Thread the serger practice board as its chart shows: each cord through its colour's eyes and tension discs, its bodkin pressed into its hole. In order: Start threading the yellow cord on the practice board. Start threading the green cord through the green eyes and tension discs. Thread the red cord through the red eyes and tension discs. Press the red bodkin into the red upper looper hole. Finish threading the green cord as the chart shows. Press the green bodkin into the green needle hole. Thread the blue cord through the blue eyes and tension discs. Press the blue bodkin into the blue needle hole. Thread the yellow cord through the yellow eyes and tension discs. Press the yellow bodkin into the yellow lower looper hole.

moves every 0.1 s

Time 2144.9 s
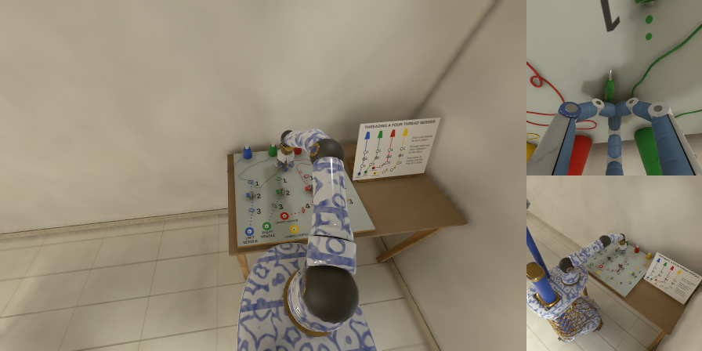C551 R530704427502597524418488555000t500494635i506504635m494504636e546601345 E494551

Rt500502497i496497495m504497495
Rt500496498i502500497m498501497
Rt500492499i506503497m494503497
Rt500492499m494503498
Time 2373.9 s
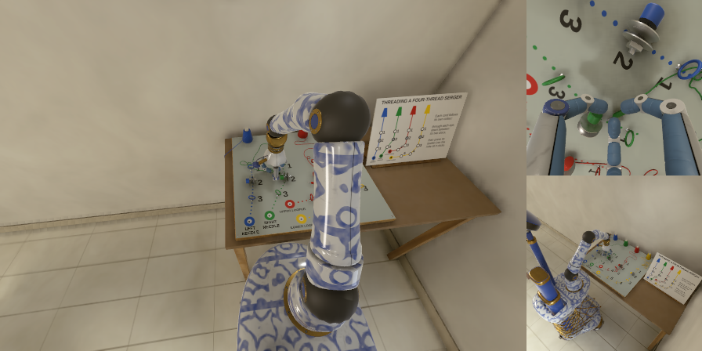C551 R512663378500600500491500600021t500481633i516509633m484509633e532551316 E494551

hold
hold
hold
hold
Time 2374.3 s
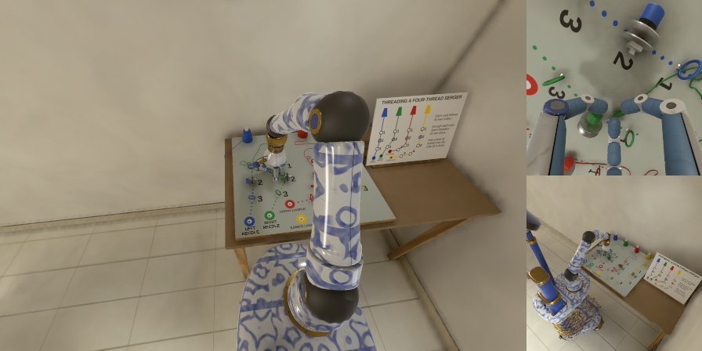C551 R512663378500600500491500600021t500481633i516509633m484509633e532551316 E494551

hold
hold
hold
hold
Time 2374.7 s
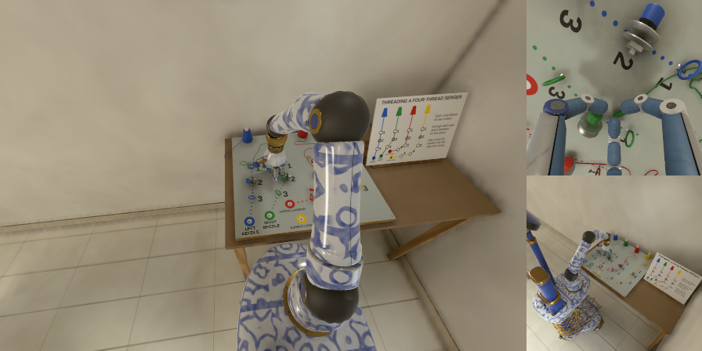C551 R512663378500600500491500600021t500481633i516509633m484509633e532551316 E494551

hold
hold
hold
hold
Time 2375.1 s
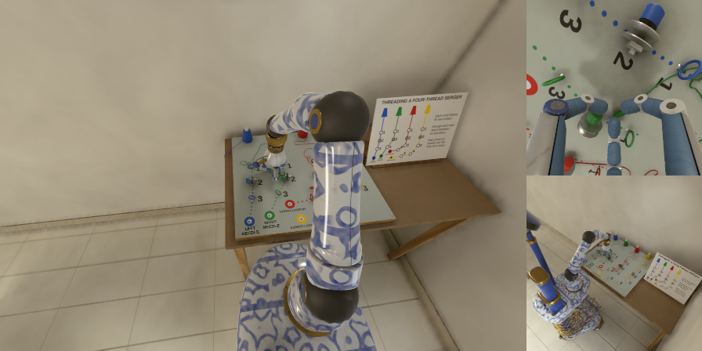C551 R512663378500600500491500600021t500481633i516509633m484509633e532551316 E494551

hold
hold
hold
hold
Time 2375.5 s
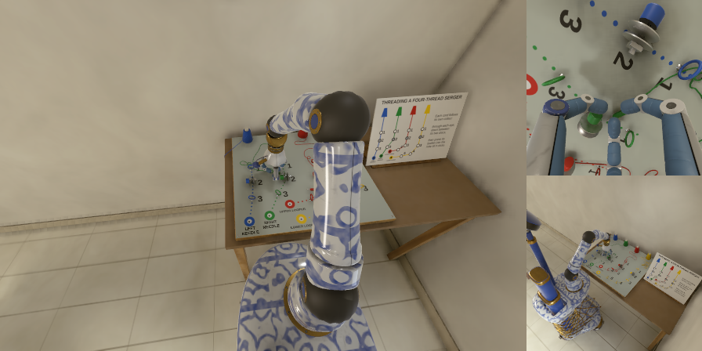C551 R512663378500600500491500600021t500481633i516509633m484509633e532551316 E494551

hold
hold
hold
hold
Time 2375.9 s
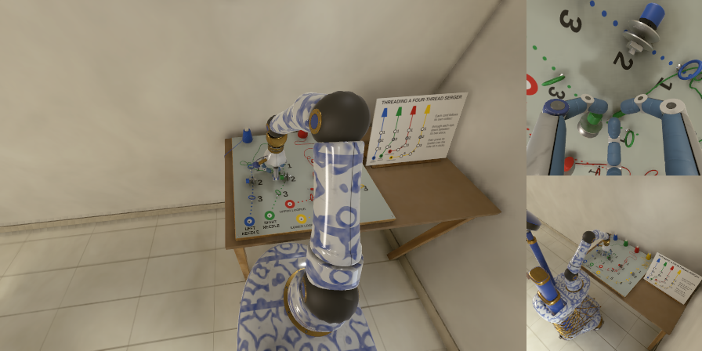C551 R512663378500600500491500600021t500481633i516509633m484509633e532551316 E494551

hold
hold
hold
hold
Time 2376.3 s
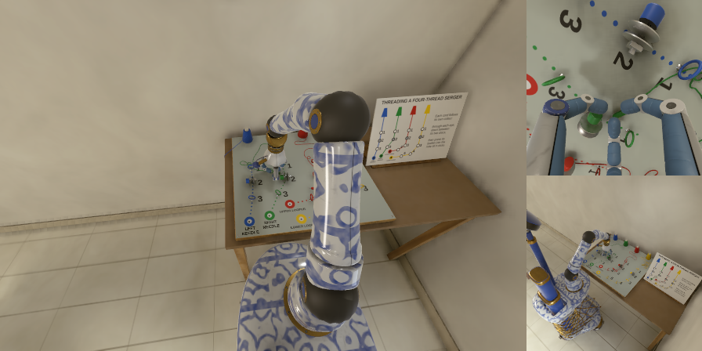C551 R512663378500600500491500600021t500481633i516509633m484509633e532551316 E494551

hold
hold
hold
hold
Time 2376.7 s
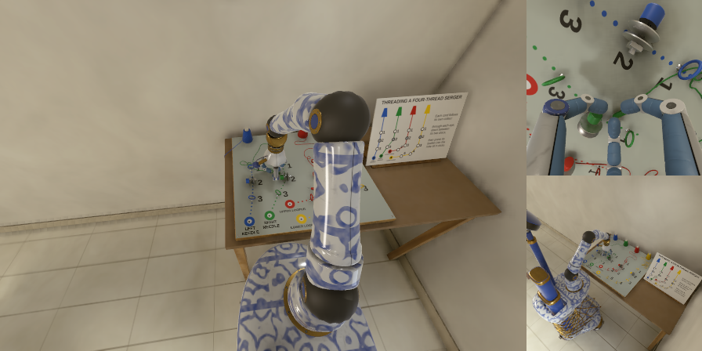C551 R512663378500600500491500600021t500481633i516509633m484509633e532551316 E494551

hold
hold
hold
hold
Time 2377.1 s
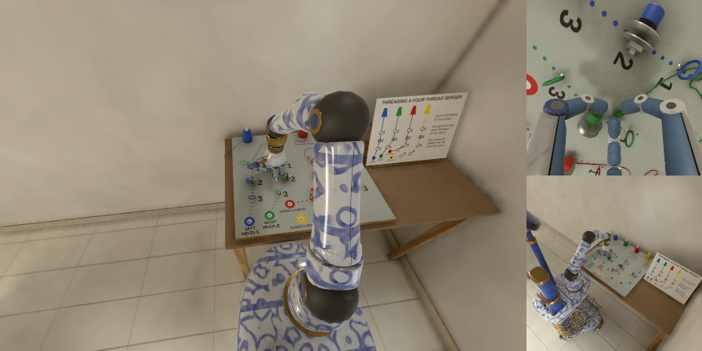C551 R512663378500600500491500600021t500481633i516509633m484509633e532551316 E494551

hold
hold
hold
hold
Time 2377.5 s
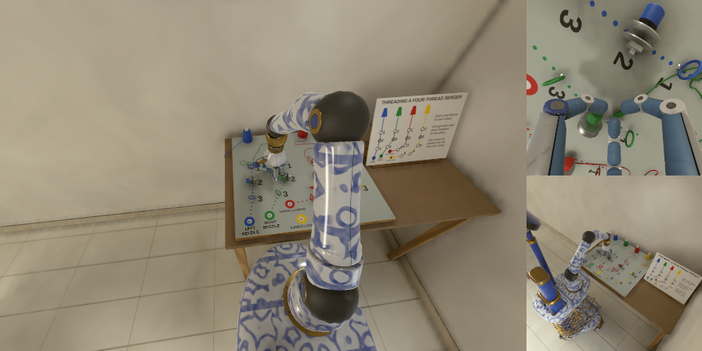C551 R512663378500600500491500600021t500481633i516509633m484509633e532551316 E494551

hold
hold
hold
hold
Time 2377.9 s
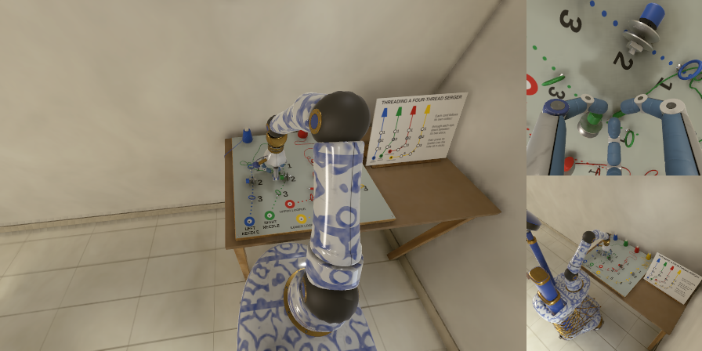C551 R512663378500600500491500600021t500481633i516509633m484509633e532551316 E494551

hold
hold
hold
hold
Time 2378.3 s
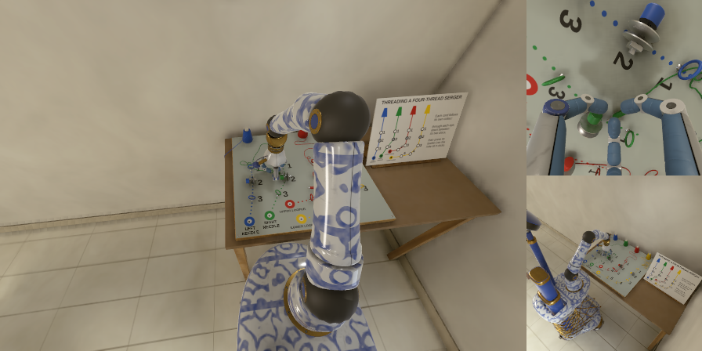C551 R512663378500600500491500600021t500481633i516509633m484509633e532551316 E494551

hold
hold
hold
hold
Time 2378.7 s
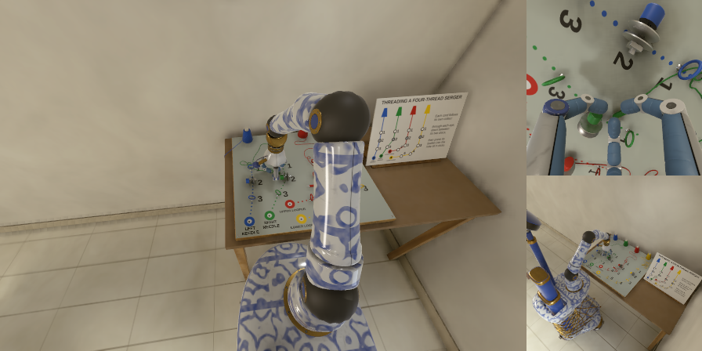C551 R512663378500600500491500600021t500481633i516509633m484509633e532551316 E494551

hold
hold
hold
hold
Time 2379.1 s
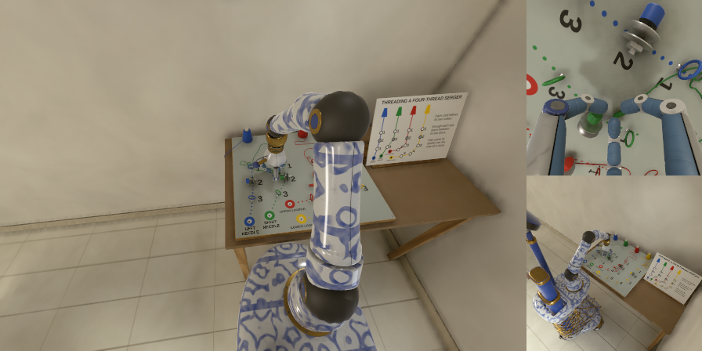C551 R512663378500600500491500600021t500481633i516509633m484509633e532551316 E494551

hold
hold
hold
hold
